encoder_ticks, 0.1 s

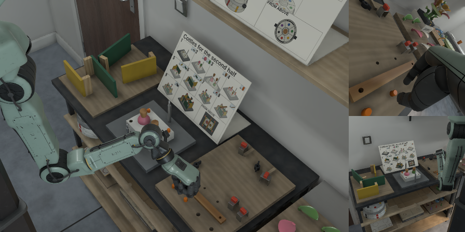R joints 39 0 113 -28 -80 25, 389 -370 77, -14 -12 -98, 33 -94 7, 10, tips 20 35 149, 21 77 150, 8 52 89, -14 48 80. Torso joints 764. Camera -315 -942 1434, 51 46 -73, 67 -75 0
2496,2045,3330,1732,1134,2335,10,20,35,149,21,77,150,8,52,89,-14,48,80,764

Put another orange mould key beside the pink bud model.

2495,2036,3304,1727,1164,2352,11,20,35,149,20,77,150,7,53,89,-14,48,80,764
